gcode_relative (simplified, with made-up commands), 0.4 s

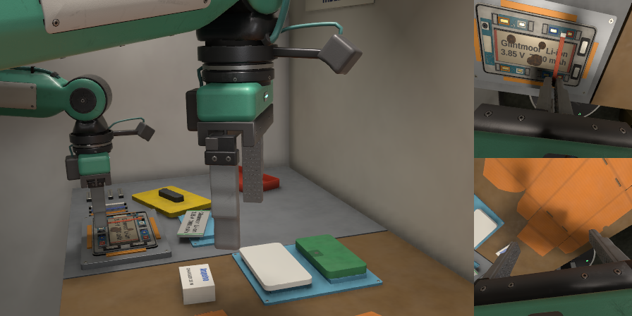R 530 10 194, 0 0 -100, 0 -100 0, 110. L 218 314 54, 1 0 -100, 47 -88 0, 6. Base. Camera 622 -423 353, -21 95 -24, 98 21 -3

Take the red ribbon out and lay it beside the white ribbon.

T2 G91 G1 X-45.6 Y70.2 Z0.4 A0.0 B0.0 C0.0 S4.7
